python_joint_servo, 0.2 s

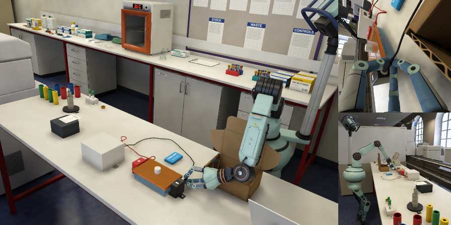R joints 10 49 98 -79 62 -24, 481 -307 932, -8 -87 -48, 18 46 -87, 6, tips 0 -23 145, 5 -1 147, -5 0 147. Torso joints 306. Base. Camera 1448 -127 1697, -87 -26 -41, -31 95 5
arm.servo_j([0.166, 0.856, 1.705, -1.378, 1.082, -0.413])
arm.gripper.move(0.006)
arm.move_thumb(0.000, -0.023, 0.145)
arm.move_index(0.005, -0.001, 0.147)
arm.move_middle(-0.005, 0.000, 0.147)
torso.move(0.306)
base.move(0.000, 0.000, 0.000)

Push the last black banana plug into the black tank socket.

arm.servo_j([0.167, 0.856, 1.702, -1.376, 1.083, -0.416])
arm.gripper.move(0.020)
arm.move_thumb(0.000, -0.009, 0.139)
arm.move_index(-0.020, -0.012, 0.129)
arm.move_middle(0.020, -0.011, 0.129)
